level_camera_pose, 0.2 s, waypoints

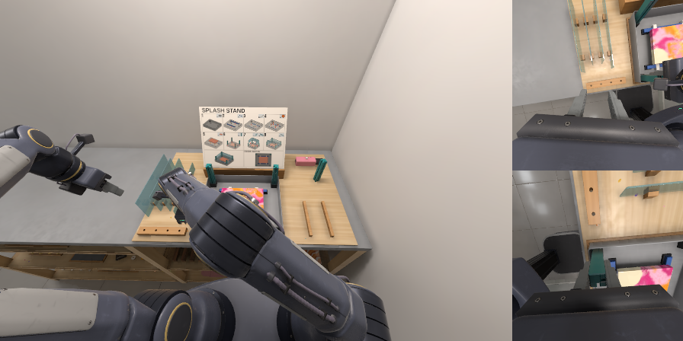R -227 600 306, 0 100 0, 2 0 100, 24. L -445 429 316, 7 97 25, 97 0 -26, 40. Base. Head 0 47. Camera 730, 0 73 68, 100 0 0
R443650326500600500502500600024 L389607329507597525597500474040 B500500500 E500500

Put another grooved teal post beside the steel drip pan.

R443650326500600501502499600040
